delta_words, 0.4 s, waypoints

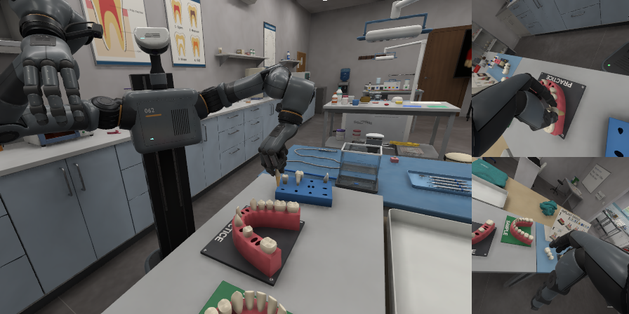R -300 45 413, 0 100 0, 49 0 -87, 96, tips 17 -13 122, 29 106 123, 6 107 125, -18 107 121. L 107 256 590, 20 98 4, 86 -20 47, 0, tips 16 -34 123, 24 -57 125, 6 -44 64, -13 -42 57. Base. Camera 410, -2 33 94, 100 5 0

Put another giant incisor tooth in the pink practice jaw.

R right 0 L left 91 down 7 near 51 cw 41 tipleft 1t504490497i499510496m500499500r500500500 B500500500
